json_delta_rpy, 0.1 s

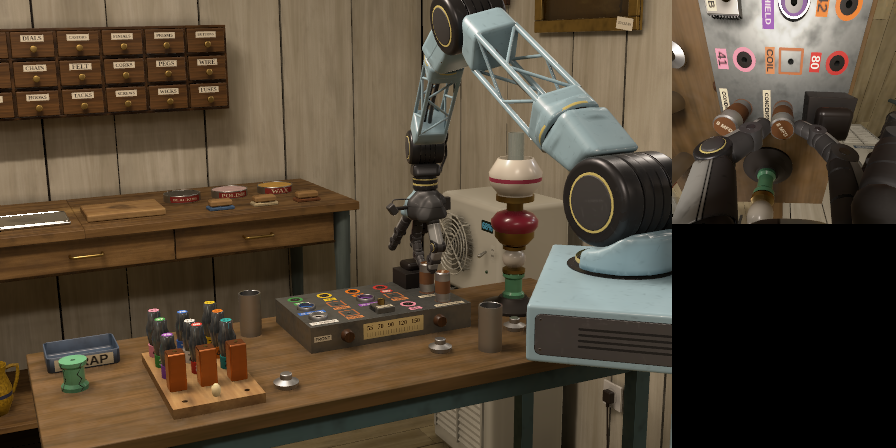R 516 -625 138, -1 0 -100, 65 -76 -1, 29, tips 0 -29 177, 30 127 155, 0 23 180, -30 125 156. Base. Camera 44 1346 669, 33 -92 -21, -94 -33 -3

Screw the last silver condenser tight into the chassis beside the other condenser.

{"arm": {"position": {"x": -0.4, "y": 0.7, "z": 0.0}, "rotation": {"roll": -0.1, "pitch": -0.3, "yaw": -10.6}, "grip": 0.09}}
